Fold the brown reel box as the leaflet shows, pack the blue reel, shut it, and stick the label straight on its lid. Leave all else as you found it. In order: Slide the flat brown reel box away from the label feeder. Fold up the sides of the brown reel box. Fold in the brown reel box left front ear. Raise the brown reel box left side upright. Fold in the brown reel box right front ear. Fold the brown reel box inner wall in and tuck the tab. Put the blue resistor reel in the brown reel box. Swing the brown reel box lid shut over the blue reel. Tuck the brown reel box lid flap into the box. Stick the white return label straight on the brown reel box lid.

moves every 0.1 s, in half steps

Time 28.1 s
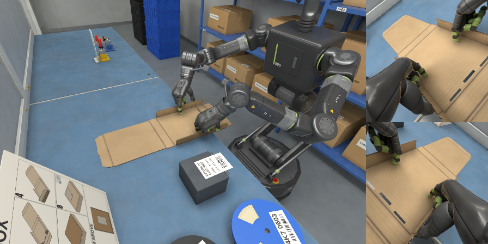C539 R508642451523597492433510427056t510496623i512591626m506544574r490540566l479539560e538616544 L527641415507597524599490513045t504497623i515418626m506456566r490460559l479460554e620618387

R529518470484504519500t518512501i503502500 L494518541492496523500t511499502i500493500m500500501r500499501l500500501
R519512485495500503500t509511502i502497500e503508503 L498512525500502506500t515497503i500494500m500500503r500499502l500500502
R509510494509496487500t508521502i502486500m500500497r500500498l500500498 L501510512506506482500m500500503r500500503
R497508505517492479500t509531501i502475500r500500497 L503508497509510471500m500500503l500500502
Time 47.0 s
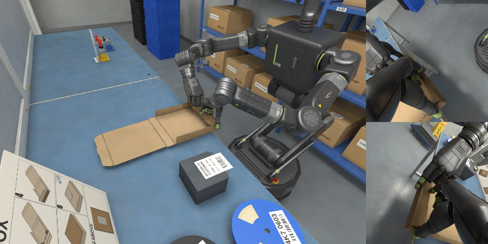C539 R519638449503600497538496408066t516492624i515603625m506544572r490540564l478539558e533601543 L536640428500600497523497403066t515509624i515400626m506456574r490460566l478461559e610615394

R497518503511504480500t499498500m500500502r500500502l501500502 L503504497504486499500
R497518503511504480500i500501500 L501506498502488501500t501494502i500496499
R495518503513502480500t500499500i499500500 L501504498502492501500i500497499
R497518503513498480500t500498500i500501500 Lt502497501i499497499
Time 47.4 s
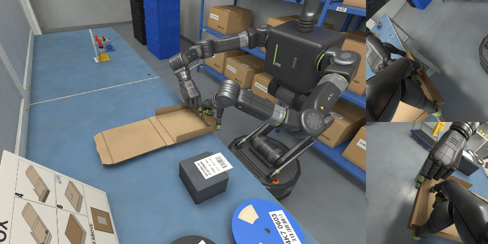C539 R518640450517598503535496406070t515490624i515606623m506544574r490540566l479539560e534602538 L536640427500600500530500405066t514507624i516396624m506456574r490460566l478461559e612616393

R497518503516498481500 L502502499499496498500t502498501i499497499
R499516502514498484500 Lt502499500i498497499
R501512502510498489500t500499500i500498501 Lt501500500
Lt501501500
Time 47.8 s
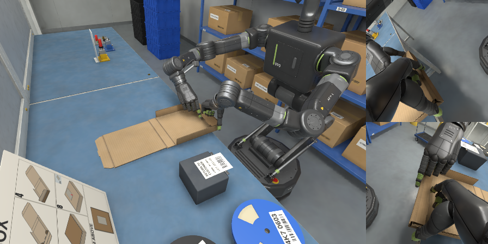C539 R517643450529595510536499407072t515487623i514606623m506544574r490541566l479539560e535601531 L536640427500600500531500405069t516508624i516393623m506456574r490460566l478461559e612617393

Ri502498501 Lt501501500i498500500
Lt501500500i498501500
Rt500502501i503497502 Lt501500500
Rt500503501 Li497502500
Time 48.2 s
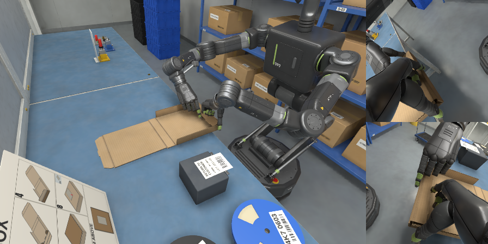C539 R517642450529595510536499407074t515486622i513606623m506544574r490541566l479539560e535601530 L537640428500600500530500405072t516511623i516393623m506456574r490460566l478461559e612617393

Ri504497501 Lt499500500i497501500
R506504500505498503500t500502501i502495502 Lt499494502i499502501
R506502500508500506500i501495502 L499500496498496499500t499496501i499503501
R508498500510498508500i501490501 L499500498496496499500t499500500i499505501
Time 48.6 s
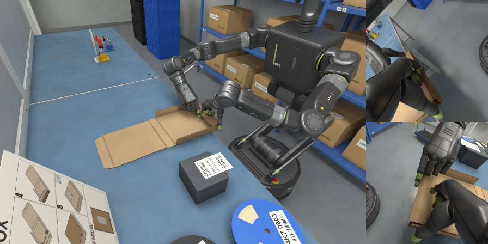C539 R517642450527595512535502406072t515486622i514602625m506544574r490541566l479539560e535600530 L537640428500600500531500405070t516511624i517394624m506456574r490460566l478461559e612617393

R508498500511498510500t501503501i502499500l500500499 L500500500494496500500
R506498500510498508500i502500500m500500499r500500499
L499498498498496499500t500494502i498504501
Rm500500498l500500499 Lm500500499r500500499
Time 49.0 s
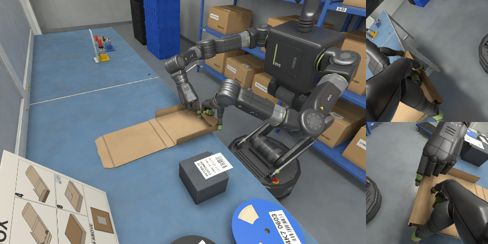C539 R517642450523596518535509407070t515488623i513602624m506544574r491540565l479539559e534598529 L537640428501600498531498405070t515512623i517398625m506456574r490460566l478461559e612616393

Rr500500499 Ll501500499
L499500498
hold
Lm500500499
Rt500505502i502496502 Lt500493502i498506502
R508504498503500503500t500513503i502487503m500500499r499500499l500501499 L498500501t500487503i499512503m500500498r500500498l500500499
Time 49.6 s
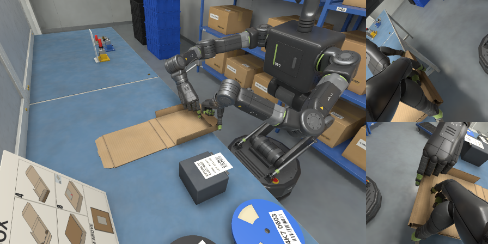C539 R517642450523596518535509407070t515488623i513602624m506544572r491540565l479539558e534598529 L537640428501600498531498405069t515511623i517398625m506456572r490460565l479461558e612616393

R508504498505500505500t500515504i502486504m500500498r499500498l500501498 L497498503498500501500t500477504i499522503m500500497r500500497l500500498
R508504498506500507500t500511503i502490502m500500498 L495498503t501462503i500535502m500500497l500500497
R508506498505500505500t500507502i502496501 L495498503498500499500t502455499i501542497m500500497r500500497
R507506496505498505500 L494498508500500500500t501462499i499530497m500500497r500500497l501499498
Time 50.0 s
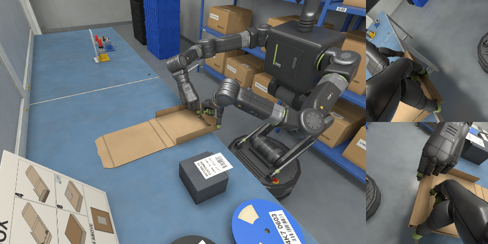C539 R517641450520596520533513406063t514491624i513595626m506544570r490540563l478540557e534597529 L537640428501600497530496405044t515498626i519423629m506456569r490460562l478461556e611616393

R509508496507498504500 L490498511500502500500t501469499i498516497m500500497l501499498
Lt501480500i497501499m500500497r500499497l501499498
Rt502511503i502498501 Lt500489501i497492500m500500497l500499498
Rt502512503i502497501 Lt500494501i497486500m500500497r500499498l500500498
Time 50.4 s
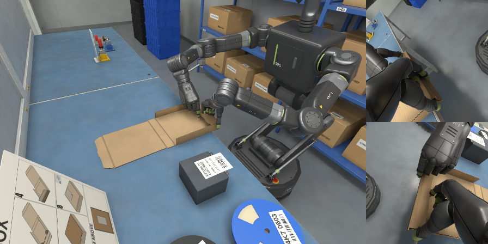C539 R517641449518596521532515406064t513489623i513592627m506544570r490540563l478540556e534596528 L537640428502600496528496404040t515498626i518429628m506456565r490459558l479459553e610615394

Rt502514503i502495501 Lt500498501i497483500m500499498r500499498l500499498
L492496508t499499500i497484499
Lt499495500m500500501r500498500l500499500
Rt502515503i502493501m500500499r500501499l501500499 Lt498484502i498505500m500500502r500499501l500501501
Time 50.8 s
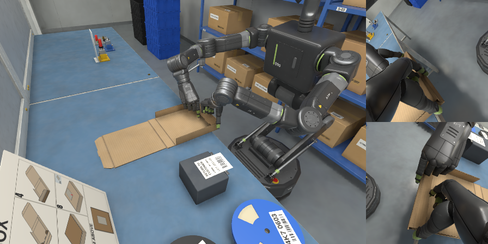C539 R517641449518596521532514406062t513491624i513593627m506544570r490540563l478540556e534597528 L536640429502600497528496404056t517504625i517412628m506455563r490458557l478458551e610615394

R504506499499504502500t502516503i502491501r500501498 L497498505499496504500t498479502i498512500m500500501
R497500497486514504500t502517503i502490501m500500498r500501498l500500498 L496496509499492511500t498486502i498506500r500500499l501500500
R491494498476518504500t502518504i502490501m500500497r500501497l500500498 L495496512500488515500t498488502i498503500r499500500l500499500
R494488500468516504500t501514503i501498500m500500497l500501498 L493494514500488516500t498494501i498495499m500501504r500501502l500500502
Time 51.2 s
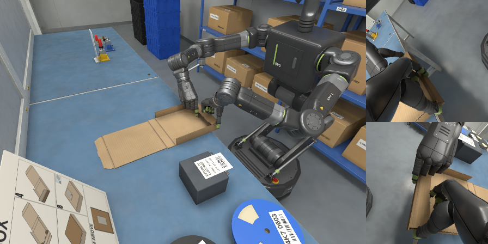C539 R516641449518597514526509404058t514492624i514586628m506544568r490541561l478540555e533598535 L536640429497600496531497405054t516504625i517415628m506455564r490458557l478459552e612617393

R498486501464514503500t502509502i501505500m500500497r500501497l501501498 L495494514499490513500t499499500i498487498m500502508r500501504l501502506
R502488501461512502500t504501500i500514498m500499507r500499506l500499505 Lt500501500i498484498m500501509r500502508l500501504
R503486505461508500500t505499500i500514498 Lt500498500i497486497r500501506
R504486507461504500500t506501500m500500506r500499506 Li497491497r500501504l500500502
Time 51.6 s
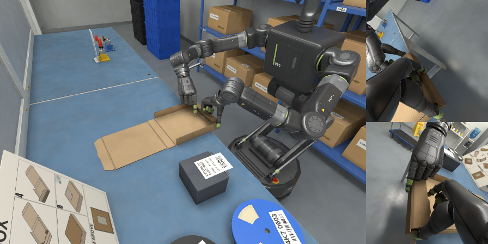C539 R514638449516598488517485403062t511491623i515593627m506543570r490541562l478540556e534605548 L535640431491600496535499406067t515511623i517402626m506457573r490460563l478460557e614619392

R506486509461500500500t506505501m500501503 Lt500494502i498496499l501501503
R509486510463492499500t506507502m500501501l501500501 Li499498499m500500499l501501502
R508490508471490499500i500501499r500500501 Lt501495502i499499500r500500499
Rt507507502
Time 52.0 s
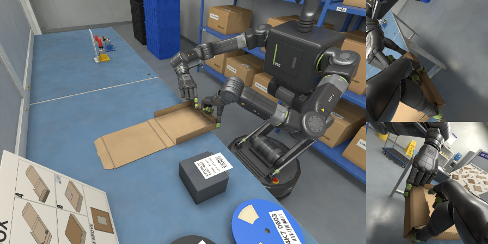C539 R515634451516591462521459411068t513488622i515599626m506544574r490541566l479539559e537612556 L535640431491599496535499406069t515512623i516399625m506457573r490460566l479461559e614619392

Rt507509502i500502499 Lm500500499l500500499
R505500497i500505499
Rt506509503
R505500497500498500500t506509503i500504499 L499498502
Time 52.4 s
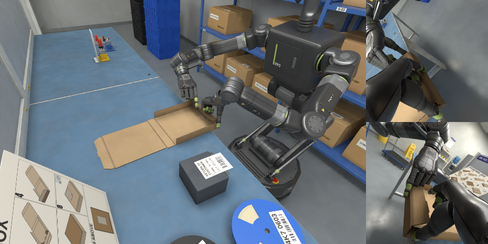C539 R515634451516591461521458412068t514489623i515601625m506544574r490541566l479539559e537612556 L535640431491600496535499406069t515512623i517399626m506457572r490460565l479461558e614619392

R508500498504488501500t506510503i500499500 L497498505501496502500
R508502500509478502500t507513503
R510504499511474501500t506513503 L497498505500496500500
R510506499513474503500t506514503 L497498505500496500500
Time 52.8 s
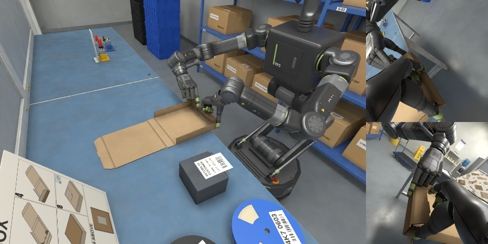C539 R515635452519593468533463413066t516491624i515600625m506544574r490541566l479539559e536610551 L534640431491599496536499407069t515512623i517399626m506457572r490460565l479461558e614619393

R509506496516486504500
R508508492520498505500t504513502
R506510490522504507500
R506510490524504506500t503513502i500498501
